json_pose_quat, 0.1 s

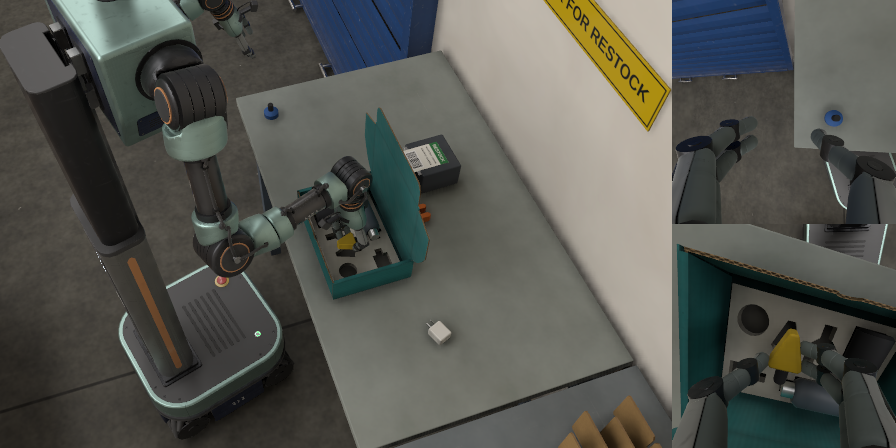R 351 -322 74, -1 -2 -100, -4 100 -2, 32, tips 0 -25 145, 12 24 146, -12 25 147. L 441 299 198, 40 6 -91, -30 -93 -20, 58, tips 0 38 145, 12 -37 147, -12 -37 147. Base. Camera -202 -1075 1475, 32 47 -82, 83 -56 0
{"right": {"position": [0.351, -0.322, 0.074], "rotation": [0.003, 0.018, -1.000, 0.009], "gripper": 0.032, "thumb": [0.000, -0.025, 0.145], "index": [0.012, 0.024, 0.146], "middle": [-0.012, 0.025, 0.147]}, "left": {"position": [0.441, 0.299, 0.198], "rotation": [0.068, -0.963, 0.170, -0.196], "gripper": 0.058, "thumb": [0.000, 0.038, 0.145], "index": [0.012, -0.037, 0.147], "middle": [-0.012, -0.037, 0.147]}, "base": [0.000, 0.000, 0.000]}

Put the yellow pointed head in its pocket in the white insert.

{"right": {"position": [0.350, -0.321, 0.063], "rotation": [0.001, 0.040, -0.999, 0.003], "gripper": 0.017, "thumb": [0.000, -0.013, 0.142], "index": [0.012, 0.015, 0.144], "middle": [-0.012, 0.015, 0.144]}, "left": {"position": [0.441, 0.298, 0.199], "rotation": [0.069, -0.963, 0.170, -0.196], "gripper": 0.059, "thumb": [0.000, 0.039, 0.145]}}
